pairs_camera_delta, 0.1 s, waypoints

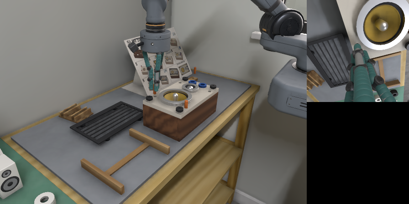R 6 -56 892, 0 89 46, 98 9 -17, 10. Base. Camera 524, 0 -89 -47

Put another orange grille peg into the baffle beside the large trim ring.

position x=+0 y=+9 z=+7 rotation rx=-0.4 ry=+0.1 rz=+0.2 grip=-10 | base forward=+0 left=+0 turn_left=+0.0
